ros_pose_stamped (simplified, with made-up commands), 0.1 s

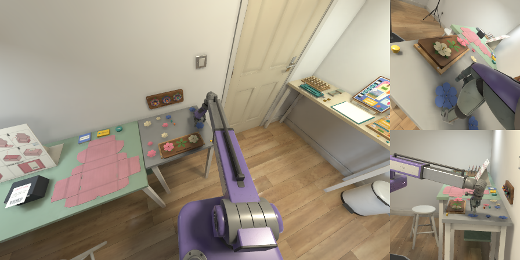R 731 14 37, 0 0 -100, -42 91 0, 45, tips 15 3 122, 15 91 122, 7 36 87, -9 31 78, -18 32 70. Base. Camera 33 159 816, 63 -10 -77, -15 -99 0
pose: {position: {x: 0.7314, y: 0.0142, z: 0.0375}, orientation: {x: 0.212, y: -0.977, z: -0.002, w: 0.001}}
gripper: {position: 0.0453}
thumb: {thumb_x: 0.0145, thumb_y: 0.0033, thumb_z: 0.1218}
index: {index_x: 0.0151, index_y: 0.0908, index_z: 0.1215}
middle: {middle_x: 0.0065, middle_y: 0.0364, middle_z: 0.0866}
ring: {ring_x: -0.0086, ring_y: 0.0311, ring_z: 0.0778}
little: {little_x: -0.0185, little_y: 0.0324, little_z: 0.0700}
base: {forward: 0.0000, left: 0.0000, turn_left: 0.000}

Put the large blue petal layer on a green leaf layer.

pose: {position: {x: 0.7316, y: 0.0142, z: 0.0338}, orientation: {x: 0.215, y: -0.977, z: -0.001, w: 0.001}}
gripper: {position: 0.0454}
thumb: {thumb_x: 0.0146, thumb_y: 0.0027, thumb_z: 0.1218}
index: {index_x: 0.0152, index_y: 0.0901, index_z: 0.1219}
middle: {middle_x: 0.0065, middle_y: 0.0365, middle_z: 0.0868}
ring: {ring_x: -0.0086, ring_y: 0.0310, ring_z: 0.0771}
little: {little_x: -0.0181, little_y: 0.0327, little_z: 0.0704}
base: {forward: -0.0002, left: -0.0002, turn_left: 0.000}
